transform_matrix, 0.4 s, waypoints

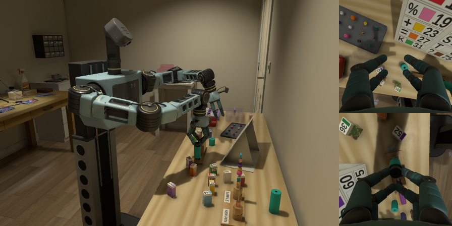R 425 135 98, 0 0 -100, -100 -1 0, 17, tips 19 -16 130, 19 17 131, -19 5 127, -19 -6 126. L 444 385 172, 32 13 -94, 37 -93 0, 34, tips 19 25 131, 19 -25 131, -19 -25 131, -19 25 131. Base. Camera 826 -926 575, -45 85 -28, 89 46 -1
right matrix: 0.014 -1.000 -0.001 0.425 -1.000 -0.014 0.004 0.135 -0.004 0.001 -1.000 0.098; gripper: 0.017; thumb: 0.019 -0.016 0.130; index: 0.019 0.017 0.131; middle: -0.019 0.005 0.127; ring: -0.019 -0.006 0.126
left matrix: 0.870 0.372 0.323 0.444 0.348 -0.928 0.132 0.385 0.349 -0.002 -0.937 0.172; gripper: 0.034; thumb: 0.019 0.025 0.131; index: 0.019 -0.025 0.131; middle: -0.019 -0.025 0.131; ring: -0.019 0.025 0.131
base: 0.000 0.000 0.000

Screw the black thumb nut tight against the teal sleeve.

right matrix: -0.825 -0.566 -0.003 0.441 -0.566 0.825 0.008 0.129 -0.002 0.008 -1.000 0.097; gripper: 0.002; thumb: 0.019 0.005 0.121; index: 0.019 -0.014 0.114; middle: -0.019 -0.013 0.116; ring: -0.019 0.012 0.116
left matrix: 0.870 0.372 0.323 0.444 0.348 -0.928 0.131 0.386 0.349 -0.002 -0.937 0.172
